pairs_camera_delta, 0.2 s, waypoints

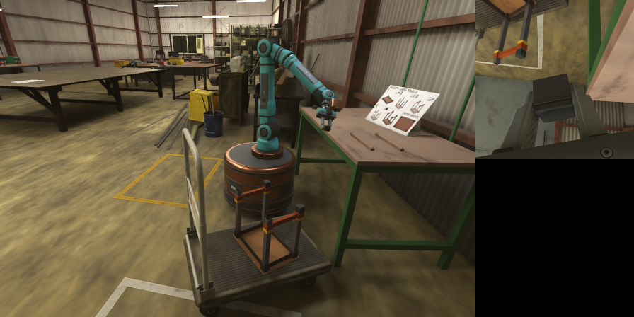R 535 -185 1480, -14 91 -40, 97 21 15, 33. Base. Camera 1214, 1 -91 -40

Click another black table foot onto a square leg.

position x=-92 y=+48 z=-54 rotation rx=-0.3 ry=+13.0 rz=+5.0 grip=-33 | base forward=+0 left=+0 turn_left=+0.1
